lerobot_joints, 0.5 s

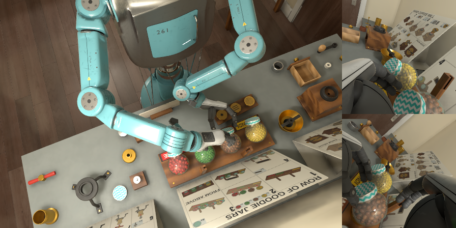R joints 74 25 -70 75 95 -49 -47, 573 -15 983, 18 20 -96, 14 96 23, 68, tips 15 6 124, 21 89 125, 5 88 125. L joints 81 -4 -119 87 33 -115 -146, 513 54 927, 88 -1 -47, 1 -100 4, 66, tips 16 -6 125, 20 -87 126, 3 -87 125. Torso joints 339. Base. Camera 716 -198 1853, -34 8 -94, 37 93 -6
{"right_j1.pos": 73.8, "right_j2.pos": 24.5, "right_j3.pos": -70.4, "right_j4.pos": 75.0, "right_j5.pos": 95.3, "right_j6.pos": -49.4, "right_j7.pos": -46.8, "right_grip.pos": 70, "right_thumb_x.pos": 15.1, "right_thumb_y.pos": 5.8, "right_thumb_z.pos": 124.0, "right_index_x.pos": 21.1, "right_index_y.pos": 88.7, "right_index_z.pos": 125.3, "right_middle_x.pos": 4.6, "right_middle_y.pos": 87.9, "right_middle_z.pos": 124.9, "left_j1.pos": 80.8, "left_j2.pos": -4.0, "left_j3.pos": -119.2, "left_j4.pos": 86.6, "left_j5.pos": 32.8, "left_j6.pos": -115.0, "left_j7.pos": -146.2, "left_grip.pos": 68, "left_thumb_x.pos": 15.9, "left_thumb_y.pos": -6.2, "left_thumb_z.pos": 124.8, "left_index_x.pos": 20.5, "left_index_y.pos": -87.0, "left_index_z.pos": 125.6, "left_middle_x.pos": 3.4, "left_middle_y.pos": -86.5, "left_middle_z.pos": 125.4, "t1.pos": 339.0, "forward.pos": 0.0, "left.pos": 0.0, "turn_left.pos": 0.0}

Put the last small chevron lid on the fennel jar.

{"right_j1.pos": 61.0, "right_j2.pos": 51.4, "right_j3.pos": -67.3, "right_j4.pos": 105.7, "right_j5.pos": 49.2, "right_j6.pos": -28.8, "right_j7.pos": -5.7, "right_grip.pos": 71, "right_thumb_x.pos": 15.4, "right_thumb_y.pos": 5.4, "right_thumb_z.pos": 124.0, "right_index_x.pos": 21.1, "right_index_y.pos": 89.1, "right_index_z.pos": 125.0, "right_middle_x.pos": 4.9, "right_middle_y.pos": 87.6, "right_middle_z.pos": 124.8, "left_j1.pos": 91.2, "left_j2.pos": 6.2, "left_j3.pos": -108.0, "left_j4.pos": 100.5, "left_j5.pos": 53.7, "left_j6.pos": -107.3, "left_j7.pos": -125.9, "left_grip.pos": 72, "left_thumb_x.pos": 15.9, "left_thumb_y.pos": -5.4, "left_thumb_z.pos": 124.7, "left_index_x.pos": 21.5, "left_index_y.pos": -88.3, "left_index_z.pos": 125.5, "left_middle_x.pos": 3.9, "left_middle_y.pos": -88.6, "left_middle_z.pos": 125.3, "t1.pos": 338.0, "forward.pos": 0.0, "left.pos": 0.0, "turn_left.pos": 0.0}
